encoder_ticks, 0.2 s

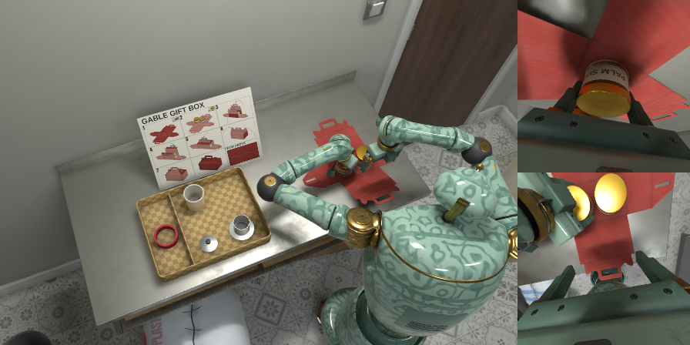R joints 121 -17 -78 74 148 -127 -71, 396 160 172, 1 -1 -100, 49 -87 1, 110. L joints 89 72 -76 129 104 -82 39, 477 246 30, 30 -28 -91, 67 74 0, 73. Torso joints 206. Base. Camera -518 517 1561, 51 4 -86, 11 -99 2
3423,1851,1161,2889,3727,609,1244,110,3066,2864,1186,3517,3227,1115,2492,73,206,0,0,2048

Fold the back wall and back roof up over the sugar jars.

3414,1891,1164,2922,3730,636,1276,110,3065,2858,1183,3516,3222,1110,2498,92,206,0,0,2048
